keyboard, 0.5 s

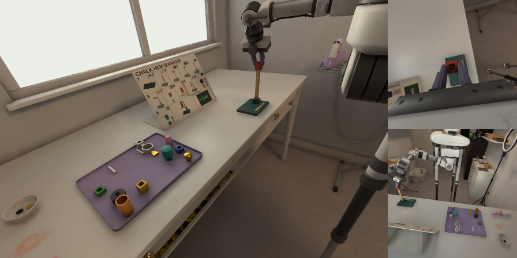R 284 210 890, 28 90 34, 76 0 -65, 26. Base. Camera 436, -6 52 85, 99 11 0

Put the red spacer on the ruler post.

> f77 s1 x5
